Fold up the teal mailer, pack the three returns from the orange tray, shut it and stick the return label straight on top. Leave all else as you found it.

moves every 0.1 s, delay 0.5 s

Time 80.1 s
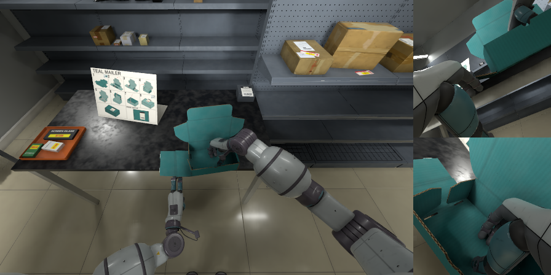C552 R513681356494599487446508584035t521530654i530588655m506584654e614633263 L468698322498565576512576436103t521504654i530380655m506382655e381638210 E500552

Rm499519506 L510470513486505492500i500496499e484489520
Re501499502 L509472515487502491500i501497500e489492523
Rm499520506 L509475517489498490500
Rm499520506 L510478518491493489500
Rm499521506 L510479518493490489500
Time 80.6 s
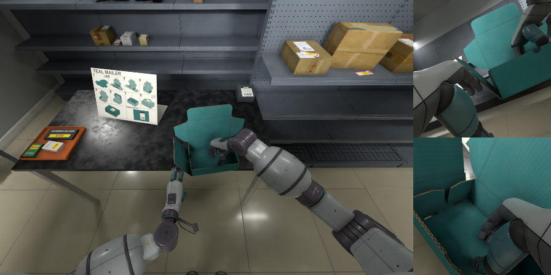C552 R514681356494599487447508584035t521530654i530587655m506584654e614633263 L473683325511577563514562423104t521504654i529380654m506379655e373633214 E500552

L510481518498489490500i501500500
Rm498522506 L509486519506490493500
L509492518510496495500e516512501
Rm498523506 L508497516508506496500i501501500e495496508
L507499515503514496500e478483515
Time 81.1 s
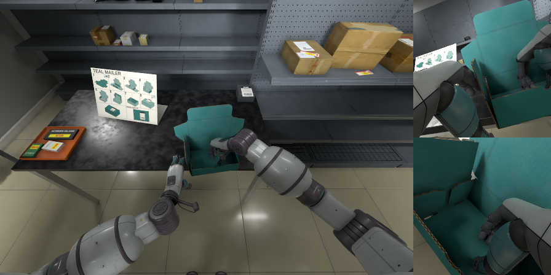C552 R514681356494599487447508584035t521530653i530587655m506584654e615633264 L478670333523584550529543414105t521504654i530378654m506380654e375634223 E500552

L506502512498518497500e471477519
Rm499523506 L506504509494518497500e471475524
L506505508491517497500e472473529
L503505508491509497500
Rm499524506 L498505505491497498500
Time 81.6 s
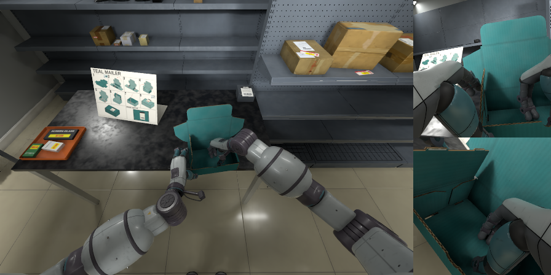C552 R513681356494599487447508584035t521530653i530587655m506585654e615633264 L483665341532576557533547418104t521504654i530380654m506380654e378636226 E500552

Rm499524506 L495507502490490498500
L495508502488489497500i499501501
Rm499524506 L496511504485492497500
Rm499524506 L497515506483497496500
R503506502 L499516506485500496500i498504501m500501501e496492519
